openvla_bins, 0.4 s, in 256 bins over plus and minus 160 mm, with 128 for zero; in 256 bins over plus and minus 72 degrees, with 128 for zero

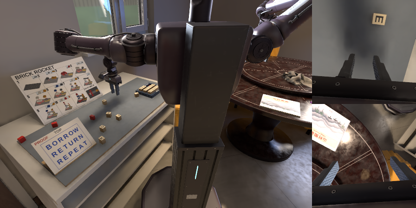R 606 -267 975, 1 85 53, -100 2 -2, 110. L -274 -78 1085, 1 85 53, -80 -31 51, 38. Base. Camera 582, -1 -85 -53

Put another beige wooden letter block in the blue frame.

128 128 128 128 128 128 255 84 150 105 128 129 129 88 128 128 128
